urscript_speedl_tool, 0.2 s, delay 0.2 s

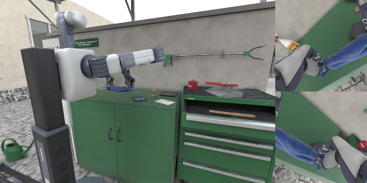R -85 215 1134, 0 100 0, 41 0 91, 6, tips 17 28 125, 21 50 125, 5 49 126, -12 47 121, -27 49 109. L -259 214 1209, -1 100 0, -41 -1 -91, 5, tips 16 -30 125, 22 -51 126, 4 -50 126, -13 -47 121, -27 -49 110. Base. Camera 340, 0 22 98, 100 2 0

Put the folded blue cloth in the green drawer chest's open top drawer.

speedl(in_tool([0.000, 0.000, 0.000, 0.00, 0.00, 0.00]), a=5) # right
rq_move(255) # right
set_thumb([0.000, 0.000, 0.000]) # right
set_index([0.000, 0.000, 0.000]) # right
set_middle([0.000, 0.000, 0.000]) # right
set_ring([0.000, 0.000, 0.000]) # right
set_little([0.000, 0.000, 0.000]) # right
speedl(in_tool([0.000, 0.000, 0.000, 0.00, 0.00, 0.00]), a=5) # left
rq_move(255) # left
set_thumb([0.000, 0.000, 0.000]) # left
set_index([0.000, 0.000, 0.000]) # left
set_middle([0.000, 0.000, 0.000]) # left
set_ring([0.000, 0.000, 0.000]) # left
set_little([0.000, 0.000, 0.000]) # left
set_base([0.074, -0.296, -0.30])
